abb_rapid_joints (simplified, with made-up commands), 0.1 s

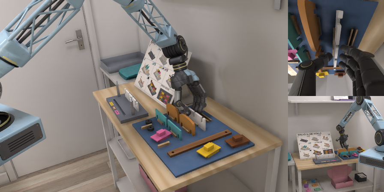R joints 34 49 16 91 -44 47 38, 712 -376 74, -8 -31 -95, 87 -49 8, 20, tips 0 -23 175, 30 21 178, 0 20 178, -30 20 178. Torso joints 495. Camera -215 -858 633, 71 57 -42, 58 -81 -11
MoveAbsJ [34.0,49.2,15.8,90.9,-43.6,47.0,38.2], v10, fine, tool0;
g_MoveTo 20.1;
Set_thumb [0.0,-23.3,175.3];
Set_index [30.3,21.1,178.1];
Set_middle [0.0,20.2,178.2];
Set_ring [-30.3,20.2,178.0];
Set_torso [495.0];

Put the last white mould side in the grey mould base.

MoveAbsJ [33.5,50.3,15.0,90.9,-44.0,45.8,38.9], v150, fine, tool0;
Set_thumb [0.0,-23.7,175.3];
Set_index [30.3,21.5,178.0];
Set_middle [0.0,20.9,178.1];
Set_ring [-30.3,21.2,178.0];
